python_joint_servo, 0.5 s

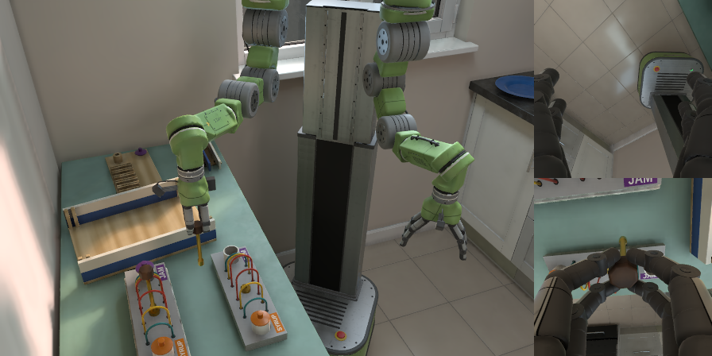R joints -3 24 63 18 130 133 -83, 624 -171 223, -1 -1 -100, -80 -60 1, 5, tips 19 -10 145, 18 11 146, -18 11 146, -18 -10 146. L joints 32 -32 69 74 57 -144 115, 371 378 127, 0 0 -100, 0 -100 0, 126, tips 18 74 147, 18 -74 147, -18 -74 147, -18 74 147. Torso joints 834. Base. Camera 1428 335 974, -78 -31 -55, -36 93 -1
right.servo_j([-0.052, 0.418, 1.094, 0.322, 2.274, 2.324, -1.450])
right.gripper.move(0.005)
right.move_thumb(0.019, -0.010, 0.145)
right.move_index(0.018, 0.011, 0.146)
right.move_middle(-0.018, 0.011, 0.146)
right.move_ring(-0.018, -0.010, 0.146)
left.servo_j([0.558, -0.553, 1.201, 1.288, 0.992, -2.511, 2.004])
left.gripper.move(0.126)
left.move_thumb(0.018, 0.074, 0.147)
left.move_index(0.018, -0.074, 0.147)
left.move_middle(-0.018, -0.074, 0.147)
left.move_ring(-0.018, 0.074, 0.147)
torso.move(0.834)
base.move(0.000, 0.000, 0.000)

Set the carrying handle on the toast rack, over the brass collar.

right.servo_j([-0.183, 0.413, 1.087, 0.306, 2.310, 2.272, -1.625])
right.gripper.move(0.000)
right.move_thumb(0.019, -0.003, 0.142)
right.move_index(0.018, -0.002, 0.140)
right.move_middle(-0.018, -0.003, 0.140)
right.move_ring(-0.018, 0.005, 0.139)
